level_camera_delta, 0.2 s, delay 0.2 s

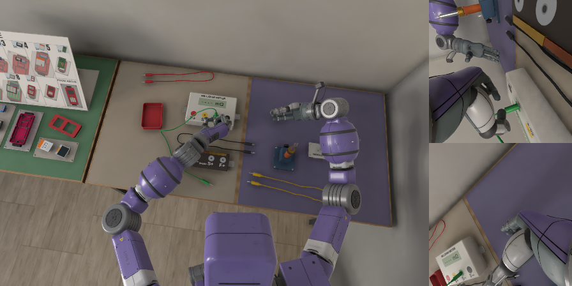R 229 976 462, -96 27 -3, 23 88 42, 96, tips 15 -12 123, 21 106 124, 4 106 125, -13 107 122. L 15 987 449, -3 38 93, -100 0 -3, 10, tips 17 -29 106, 18 -64 108, 6 -44 67, -10 -41 60. Base. Camera 1068, 1 94 33, 100 -1 0

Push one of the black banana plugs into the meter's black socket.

R500500500 L510433485486495487499t500499500i500499500m500501507r500501506 B500500500
